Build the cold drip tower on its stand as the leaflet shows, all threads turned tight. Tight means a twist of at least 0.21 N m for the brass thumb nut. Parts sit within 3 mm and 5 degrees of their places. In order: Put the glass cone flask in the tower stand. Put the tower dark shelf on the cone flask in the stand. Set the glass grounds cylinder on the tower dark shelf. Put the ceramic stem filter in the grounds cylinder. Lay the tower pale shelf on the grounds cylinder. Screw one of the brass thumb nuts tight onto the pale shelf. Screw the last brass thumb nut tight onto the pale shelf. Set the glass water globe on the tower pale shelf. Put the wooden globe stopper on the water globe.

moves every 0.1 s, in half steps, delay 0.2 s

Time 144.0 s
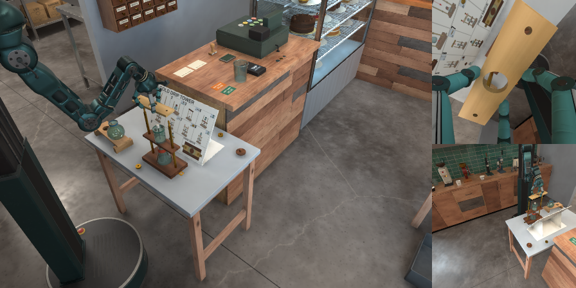C542 R422707547501600501441502419068t500451652i534520652m466520651e367692506

Ri494485497m506485497
R500500500i494485497m506485497
Ri494485497m506485497
Ri494485497m506485497
R499504502i494485497m506485497
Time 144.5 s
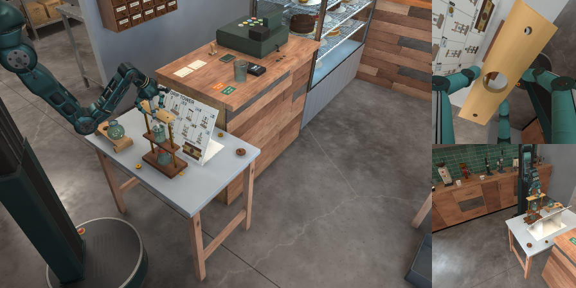C542 R424711544502600501436502424068t500451652i534520652m466520651e365693504

R501508502i494485497m506485497
R501510502i494485497m506485497
R502510501i494485497m506485497
R500510500i494485497m505485497
R500510500i494485497m505485497
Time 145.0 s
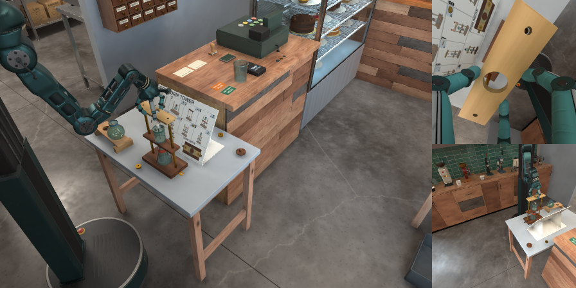C542 R424713544502600501436502423068t500451652i534520652m466520651e364693504

R500510500i494485497m506485497
R500510500i494485497m506485497
R500510500i494485497m506485497
R500510500i494485497m506485497
R500510500i494485497m506485497
